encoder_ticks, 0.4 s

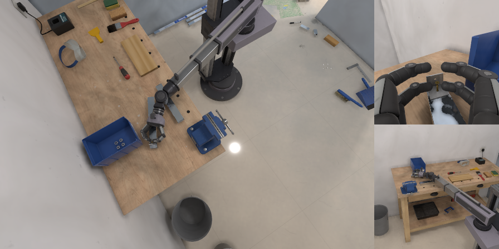R joints 73 146 158 82 -31 7, 463 -914 65, 74 -67 -7, -67 -74 0, 14, tips 18 -15 131, 18 15 131, -18 15 130, -18 -15 130. Torso joints 631. Camera 714 -808 948, -26 11 -96, 52 85 -4
2877,146,158,2984,1697,2126,14,18,-15,131,18,15,131,-18,15,130,-18,-15,130,631

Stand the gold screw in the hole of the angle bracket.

2877,146,158,2984,1698,2126,14,18,-15,130,18,14,130,-18,15,130,-18,-14,130,680
